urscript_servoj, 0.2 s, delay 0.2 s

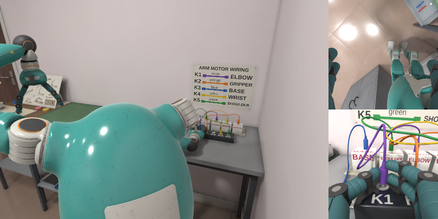R joints 78 -9 133 114 53 -62 -24, 407 -583 880, 71 -71 -1, -70 -71 10, 5, tips 0 -12 144, 12 11 146, -12 11 146. L joints 115 82 -61 112 -58 109 -27, 366 244 1180, 0 0 -100, 0 -100 0, 126, tips 0 75 145, 12 -74 147, -12 -74 147. Torso joints 461. Base. Camera -541 104 1453, 85 -39 -36, -42 -91 -1
servoj([1.3583, -0.1656, 2.3141, 1.9892, 0.9324, -1.0834, -0.4154]) # right
rq_move(244) # right
set_thumb([0.000, -0.012, 0.144]) # right
set_index([0.012, 0.011, 0.146]) # right
set_middle([-0.012, 0.011, 0.146]) # right
servoj([2.0042, 1.4395, -1.0611, 1.9612, -1.0185, 1.9014, -0.4633]) # left
rq_move(0) # left
set_thumb([0.000, 0.075, 0.145]) # left
set_index([0.012, -0.074, 0.147]) # left
set_middle([-0.012, -0.074, 0.147]) # left
set_torso([0.461])
set_base([0.000, 0.000, 0.0000])

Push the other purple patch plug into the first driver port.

servoj([1.3396, -0.1597, 2.3289, 1.9448, 0.9607, -1.0793, -0.4507]) # right
rq_move(255) # right
set_thumb([0.000, 0.011, 0.132]) # right
set_index([0.012, -0.008, 0.137]) # right
set_middle([-0.012, -0.009, 0.137]) # right
servoj([2.0061, 1.4340, -1.0621, 1.9579, -1.0197, 1.9027, -0.4610]) # left
set_base([0.000, 0.000, -0.0005])
